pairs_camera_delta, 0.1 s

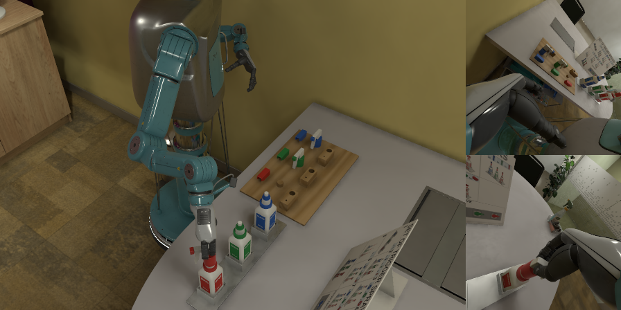R -61 250 1261, 2 72 69, 3 69 -72, 10, tips 14 33 124, 21 56 125, 4 60 125. L 26 -308 1914, -46 76 -47, -78 -60 -20, 96, tips 15 12 123, 21 -106 124, 4 -106 125. Base. Camera 1281, -1 -72 -69

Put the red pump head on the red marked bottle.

R: position x=-1 y=+2 z=+0 rotation rx=+0.1 ry=+18.8 rz=+18.6 grip=-10 thumb thumb_x=+2 thumb_y=+11 thumb_z=-3 index index_x=+0 index_y=-6 index_z=-2 middle middle_x=+0 middle_y=-3 middle_z=-1 | L: position x=+0 y=+0 z=+0 | base forward=+0 left=+0 turn_left=+0.0
